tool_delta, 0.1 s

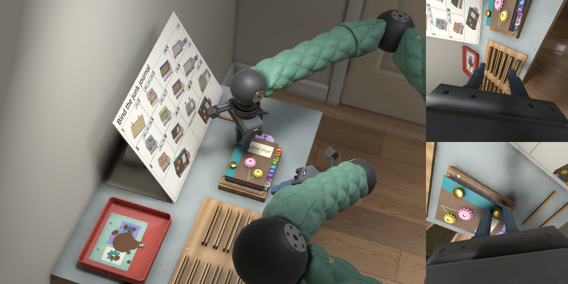R 122 1464 1193, 0 100 0, -42 0 91, 26. L 210 1391 962, -67 71 23, 67 71 -23, 50. Base. Camera 1524, 2 78 63, 100 -3 0

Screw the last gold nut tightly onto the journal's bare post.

R500500500500500500474 L500500500
